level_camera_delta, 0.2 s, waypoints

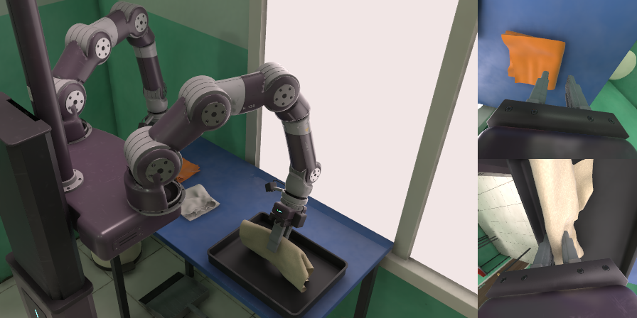R 111 949 951, -31 89 -33, 61 45 65, 20. L -249 973 1440, 5 100 -4, -79 6 62, 35. Base. Camera 1041, 1 58 82, 100 -1 0

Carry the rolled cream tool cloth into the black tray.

R521517522499500501490 L499501500500500500500 B500500500
